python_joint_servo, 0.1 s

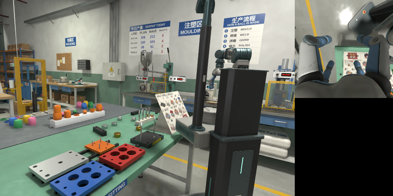R joints 109 -85 5 85 -49 91 -64, 318 -238 1126, -1 -1 -100, 1 100 -1, 103, tips 0 -60 158, 62 0 158, 0 63 158, -63 0 158. Torso joints 579. Base. Camera -813 650 1207, 96 -26 -15, -25 -97 5
arm.servo_j([1.905, -1.483, 0.086, 1.476, -0.861, 1.586, -1.122])
arm.gripper.move(0.103)
arm.move_thumb(0.000, -0.060, 0.158)
arm.move_index(0.062, 0.000, 0.158)
arm.move_middle(0.000, 0.063, 0.158)
arm.move_ring(-0.063, 0.000, 0.158)
torso.move(0.579)
base.move(0.000, 0.000, 0.000)

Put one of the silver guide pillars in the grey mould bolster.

arm.servo_j([1.903, -1.661, 0.107, 1.465, -0.830, 1.572, -0.974])
arm.gripper.move(0.083)
arm.move_thumb(0.000, -0.048, 0.158)
arm.move_index(0.051, 0.000, 0.158)
arm.move_middle(0.000, 0.052, 0.158)
arm.move_ring(-0.052, 0.000, 0.158)
